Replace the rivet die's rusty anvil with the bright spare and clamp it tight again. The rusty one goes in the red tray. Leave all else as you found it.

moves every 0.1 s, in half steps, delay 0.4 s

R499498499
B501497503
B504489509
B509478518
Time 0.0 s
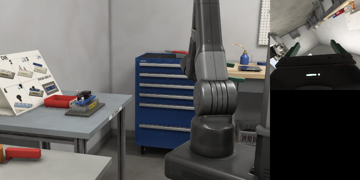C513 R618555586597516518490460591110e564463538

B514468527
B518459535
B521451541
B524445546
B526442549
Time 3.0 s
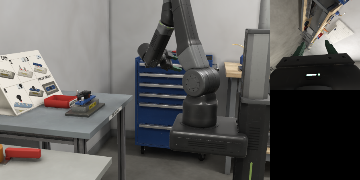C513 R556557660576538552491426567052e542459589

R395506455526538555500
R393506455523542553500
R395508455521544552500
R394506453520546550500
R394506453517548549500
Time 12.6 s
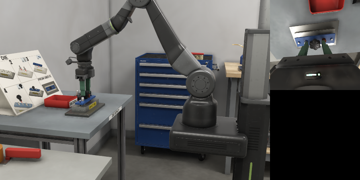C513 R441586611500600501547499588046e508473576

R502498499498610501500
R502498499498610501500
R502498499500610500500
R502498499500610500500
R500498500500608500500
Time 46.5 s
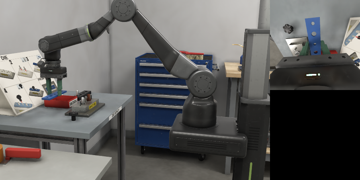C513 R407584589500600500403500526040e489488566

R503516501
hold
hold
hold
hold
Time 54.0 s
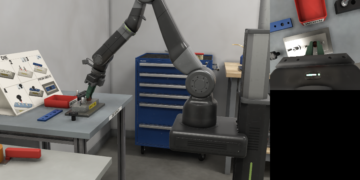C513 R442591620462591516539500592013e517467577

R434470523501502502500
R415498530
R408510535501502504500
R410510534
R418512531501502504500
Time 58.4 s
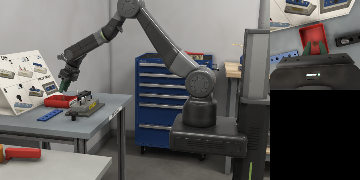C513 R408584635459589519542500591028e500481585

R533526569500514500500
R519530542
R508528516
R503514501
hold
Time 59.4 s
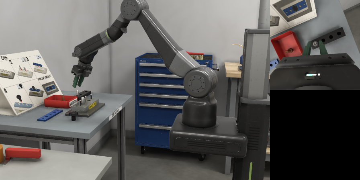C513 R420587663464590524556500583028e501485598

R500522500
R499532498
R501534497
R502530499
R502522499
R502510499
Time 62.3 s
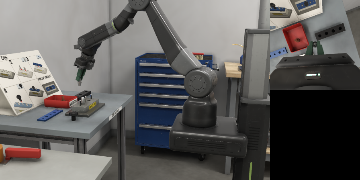C513 R428576647462590521549500587013e512473587

R544512421500490500500
R529530445
R515546471
R507546491
R503532497500498500500
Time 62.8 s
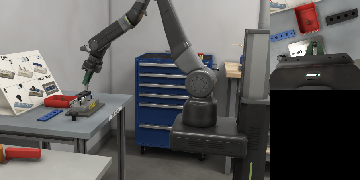C513 R440577623460590518540500592013e523464576

R502516499
hold
hold
hold
hold
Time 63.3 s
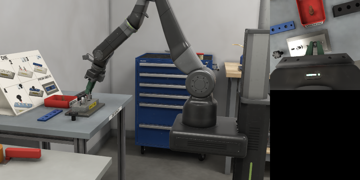C513 R442587620460590517539500592013e519466576

R502502499
R502506499
R502508499
R502510499
R502510499
R502510499
R502508499
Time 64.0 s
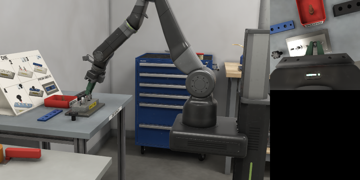C513 R442588620460590517539500592013e518467577

R501508497
R501508497
R502504499
hold
hold
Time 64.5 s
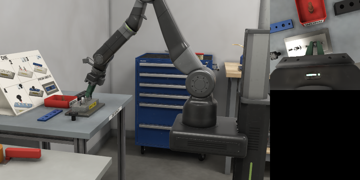C513 R442591620460590517539500592013e516468577

R502500499500500500514
R502500499500500500510
hold
hold
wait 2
R502482499
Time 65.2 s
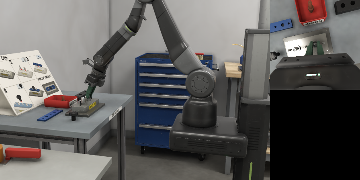C513 R442592620460590517539500592015e515468577

R502466499
R501456497503492497500
R501454496506484492500
R495462491507476489500
R487472488509470488531
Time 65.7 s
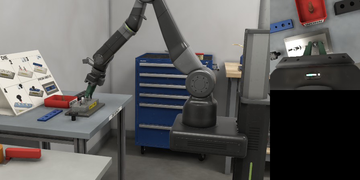C513 R442589620460590517539500592023e518467577

R473484478508468487500
R463492468508468487500
R457500462508468487500
R456500460508468487500
R456502459506466487500
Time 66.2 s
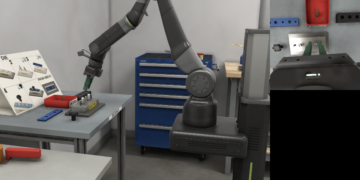C513 R439580617466593514516491598023e520465574

R454500461506466487500
R454500461506466487500
R454500459505466490500
R454500461503466490500
R456502460504466488500
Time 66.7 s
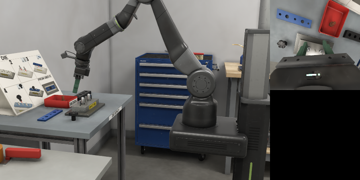C513 R426581606474596511483484597054e511470571

R457502462504466488500
R457502462503466490500
R463506467501466491500
R468510471500466489500
R475516477500466489500
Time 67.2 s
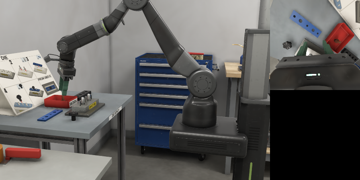C513 R413582595482598508451484586054e501477567

R481522483501466491500
R489526487499464492500
R495528491499464492500
R496532495499466492500
R501536496499466490500
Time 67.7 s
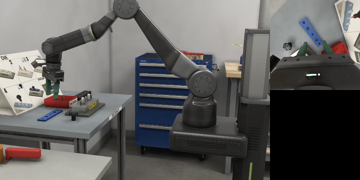C513 R404585588490599505425489565054e491486565

R501534497497468492500
R504530499498472494500
R504522501498478494500
R503514501499486496500
R503506501
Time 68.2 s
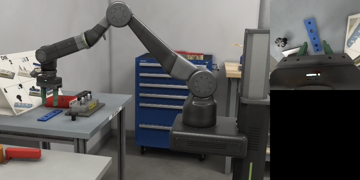C513 R403595587497600501407497537054e485493565

R502500499500498500500
hold
hold
R503514501
R503530501
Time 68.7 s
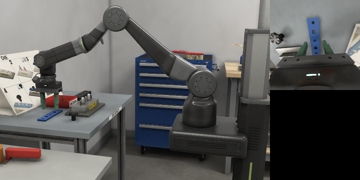C513 R404598587500600500403500526054e483496565

R503534501
R502528499
R502516499
hold
R503498501
R503498501500500500475
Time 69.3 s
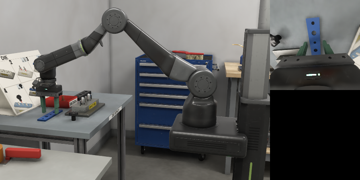C513 R404604587500600500403500526054e481499566

hold
hold
hold
hold
hold
R502484499
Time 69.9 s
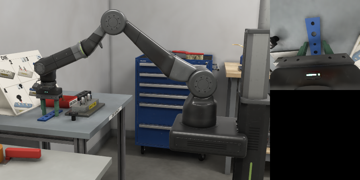C513 R404606587500600500403500526043e481500566

R502468499
R502440499
R505420502
R513408508
R525412517
R549438531
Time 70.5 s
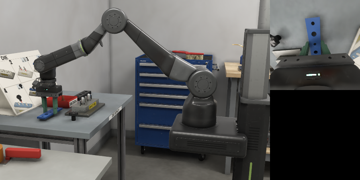C513 R404600586501600500403501526040e483497565

R571468545
R582488551
R583494555
R583498555
R583498553
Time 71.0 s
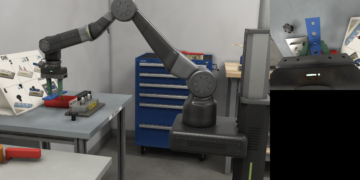C513 R411583591500600500403500526040e491486567

R576500547
R565504540
R540514524500500500500
R519518510
R507512502
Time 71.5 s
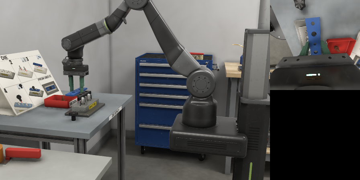C513 R435582607500600500403500526040e507474575

hold
hold
hold
R502500499
R502504499
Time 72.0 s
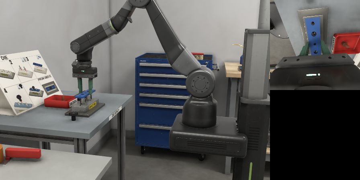C513 R441586611500600500403500526040e508473576

R502506499
R502506499
R502508499
R502508499
R502508499
R502508499
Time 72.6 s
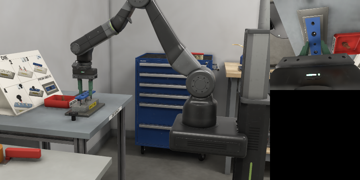C513 R441588611500600500403500526040e507473577

R502508499
R502506499
R502506499
R502508499
R502508499
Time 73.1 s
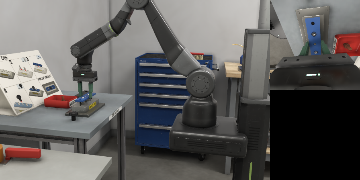C513 R441591611500600500403500526040e506475577

R502504499
R502500499
hold
hold
R502500499500500500515
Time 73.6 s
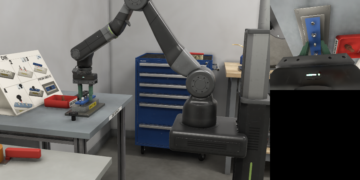C513 R441594611500600500403500526040e505476577

R502500499500500500514
hold
hold
hold
hold
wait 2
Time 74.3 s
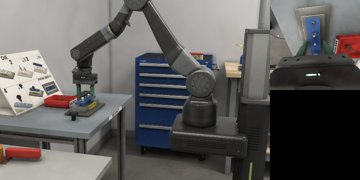C513 R441594611500600500403500526054e504476577

R502484499
R501466497
R500444487500498500500
R497436473500492500500
R491454444500482500500
R484480414500472500500
R482496400500468500500
R483500398500468500500
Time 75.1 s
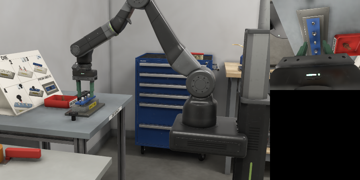C513 R441587610500600500403500525054e508473576

R483504400498468501500
R484510406498468501500
R489534427498470501500
R494552453500474500500
R496550478500484500500
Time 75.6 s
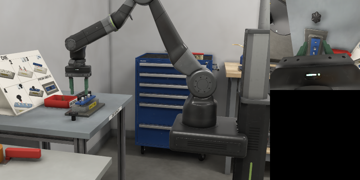C513 R436581585500600501400500498054e510470563

R500534494498492501500
R503516501498496501500
R503504501
hold
hold
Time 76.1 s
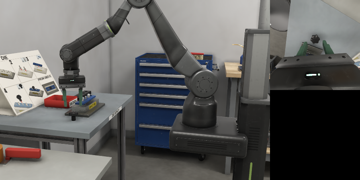C513 R433592571501600500403501476054e504475558

R503512501
R503528501501500502500
R502534499
R502530499
R502516499
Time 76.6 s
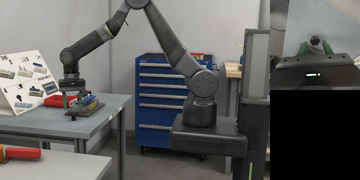C513 R433594571500600500403500474054e503476558

R503504501
hold
R503498501500500500470
hold
hold
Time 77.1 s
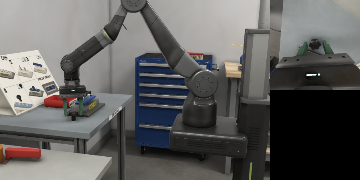C513 R433601571500600500403500474054e500478557

hold
hold
hold
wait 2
R502482499500496500500
R502460499500490500500
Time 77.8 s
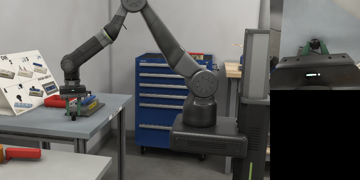C513 R433601571500600500403500474033e500478557

R503432501500486500500
R502414506500480500500
R506408523500472500500
R510420547500468500500
R517450577500466500500
R520480599500464500500
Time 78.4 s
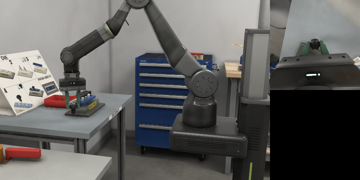C513 R433588571500600500407500464033e506473558

R521494607500464500500
R523498606500466500500
R522504598502468499500
R518512587502472499500
R512522553500484500500
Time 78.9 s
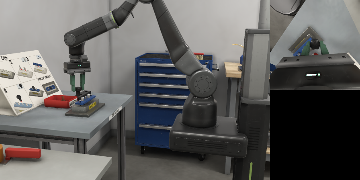C513 R437576590500600499421499439033e512469565

R505528520500494500500
R503518503
hold
R502498499
hold
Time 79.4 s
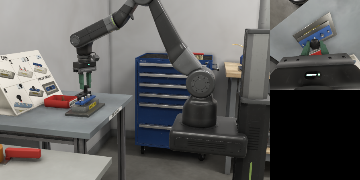C513 R441581611500600499437499422033e511471576

hold
hold
R502500499
R501502497
R501506497
R502508499
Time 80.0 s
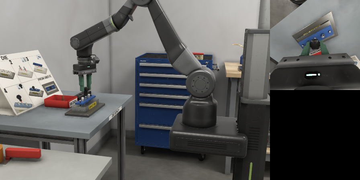C513 R441581611500600499438500422033e510471576

R502510499501500502500
R502510499
R502510499
R502508499
hold
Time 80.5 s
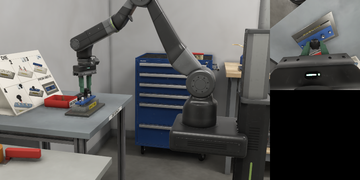C513 R441583611500600499437500422033e509472576

hold
R502500499500536500500
R502500499500574500500
R502500499500594500500
R502500499500604500500
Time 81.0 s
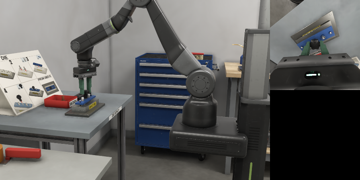C513 R441585611500600500438500422033e509472576

R502500499500610500500
R502500499500610500500
R502500499500610500500
R502500499500610500500
R502500499500610500500
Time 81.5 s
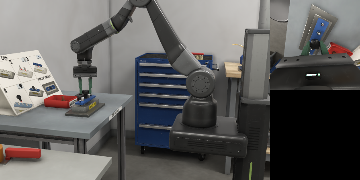C513 R441585611500600500400500498033e509472576

R502500499500610500500
R503500501500610500500
R503500501500612500500
R502500499500612500500
R502500499500610500500
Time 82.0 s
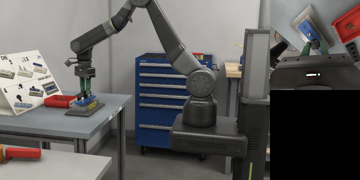C513 R441585611500600500447500585033e508473576

R502500499500610500500
R502500499500610500500
R502500499500610500500
R502500499500610500500
R502500499500610500500
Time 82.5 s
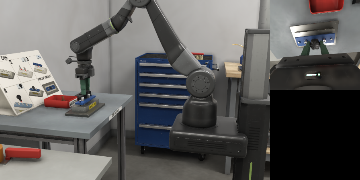C513 R441585611500600500538500593033e508473576

R502500499500610500500
R502500499500610500500
R502500499500610500500
R502500499500612500500
R502500499500610500500
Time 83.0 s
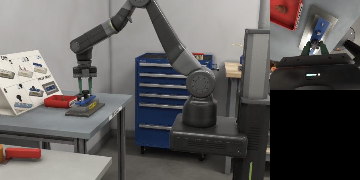C513 R441585611501600500600499504033e508473576

R502500499500600500500
R502500499500584500514
R502500499500550500513
hold
R502500499500502500500
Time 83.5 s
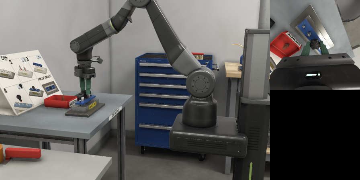C513 R441585611500600499556499417033e508473576

R502500499500494500500
R502498499500464500500
R502498499501430502500
R502498499501406502500
R502498499500396500500
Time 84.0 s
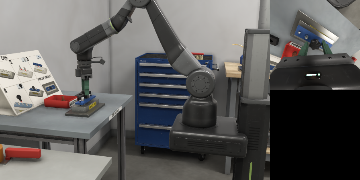C513 R441586611500600499538499407046e508473577

R502498499500392500500
R502500499500390500500
R503498501500390500500
R502498499500390500500
R502498499500390500500
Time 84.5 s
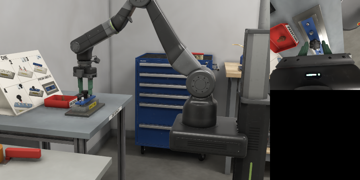C513 R441586611500600500595500468046e508473576

R502500499500390500500
R502500499500390500500
R502498499500390500500
R502498499500390500500
R502498499501390502500
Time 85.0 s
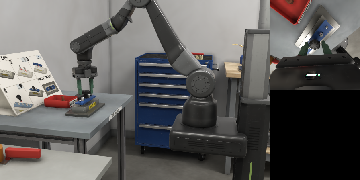C513 R441586611500600500575500566046e508473576

R502498499501390502500
R502498499500390500500
R502500499502390499500
R502500499502390499500
R502498499500390500500
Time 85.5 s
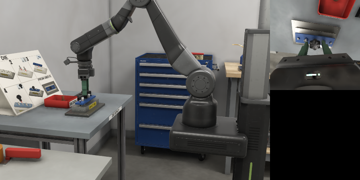C513 R441586611500600500492500600046e508473576

R502498499500390500500
R502498499500390500500
R502498499500390500500
R502498499500390500500
R502500499500392500500
